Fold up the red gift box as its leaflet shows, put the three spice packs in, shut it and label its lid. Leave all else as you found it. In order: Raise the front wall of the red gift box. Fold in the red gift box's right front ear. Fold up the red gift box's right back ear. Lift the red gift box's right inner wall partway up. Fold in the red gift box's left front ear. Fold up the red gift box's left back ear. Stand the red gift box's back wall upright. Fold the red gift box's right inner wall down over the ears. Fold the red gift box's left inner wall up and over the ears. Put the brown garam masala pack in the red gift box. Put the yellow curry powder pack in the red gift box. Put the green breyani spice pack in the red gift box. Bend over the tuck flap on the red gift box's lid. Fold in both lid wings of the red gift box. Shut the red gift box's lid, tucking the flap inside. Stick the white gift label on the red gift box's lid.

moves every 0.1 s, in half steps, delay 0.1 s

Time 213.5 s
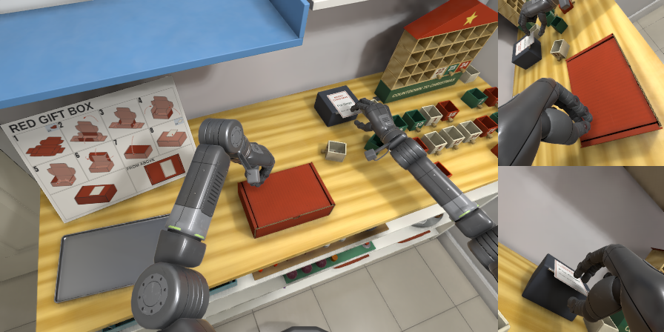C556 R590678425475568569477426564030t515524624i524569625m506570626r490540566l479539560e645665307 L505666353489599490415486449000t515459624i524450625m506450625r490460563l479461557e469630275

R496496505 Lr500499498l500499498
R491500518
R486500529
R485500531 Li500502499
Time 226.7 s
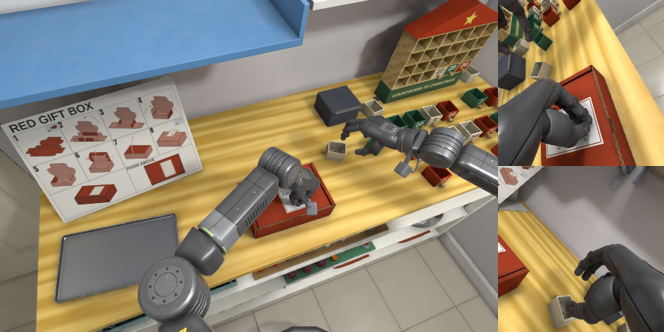C556 R573661382471591530437458565041t515519625i523574625m507574625r490540566l479539559e667636309 L534679346488599495415487449000t514461624i523453624m506451624r490459561l478460555e471630277

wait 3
Li501497501
R497498497
hold
Lt500497499
hold
hold
L490470491t500499499i502494501m500498500e492478500
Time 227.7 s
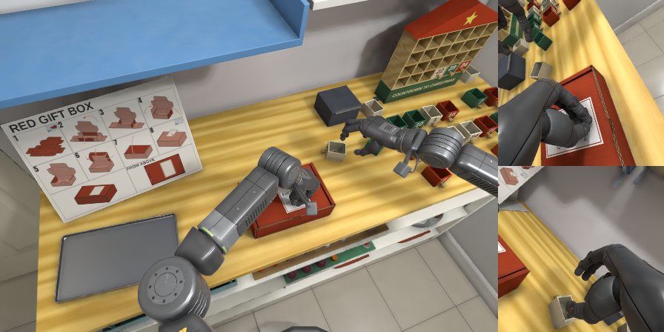C556 R573661382471591530437458565041t515519625i523574625m507574625r490540566l479539559e667636309 L534679346488599495415487449000t514461624i523453624m506451624r490459561l478460555e471630276

L477438487500498500500t500508501i503485503m500489502r500500502l500500502
R499496496 L451428482505494497500t500519501i502479502m501478502r500502503
L425450473505490497500t500520501i500482501m500484500r500502503
L409462470507488496500i499486499m500486499r500500502l500500502
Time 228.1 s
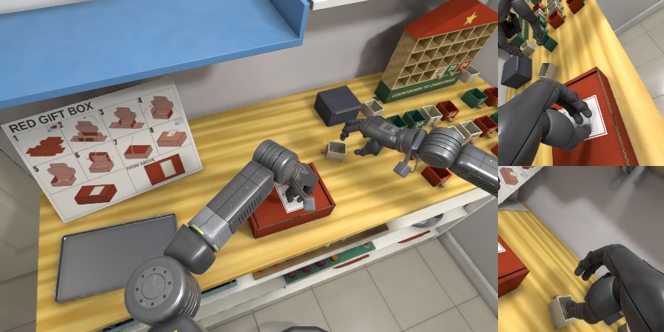C556 R573661382471591530437458565041t515519625i523574625m507574625r490540566l479539559e667636309 L527669343488599496417488446023t514473624i526435627m507435626r490460563l478460556e462624272

L406470472507488496500r500500502
L406472472507488496500e436490438
L409472470505490497500r500500501l501501502
L409470470507490498500t501500500i499500500
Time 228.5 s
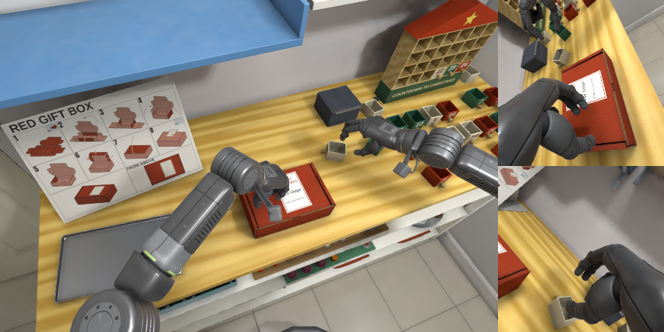C556 R573661382471591530437458565041t515519625i523574625m507574625r490540566l479539559e667636309 L508663338491600501421494438041t514482624i525425626m506426625r490461565l478460558e448622259

L409472470507488496500t501499500i499501500l500501501
R499498498 L409474470507488496500
L413474471505490497500
L445482482502494499500
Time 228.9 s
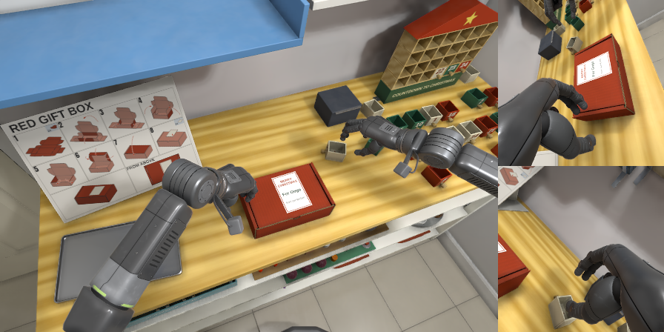C556 R573661382471591530437458565041t515519625i523574625m507574625r490540566l479539559e667636308 L491658333494600505426498433041t515481624i524426626m506426625r490460566l478461560e441623248

L479492492
hold
hold
hold
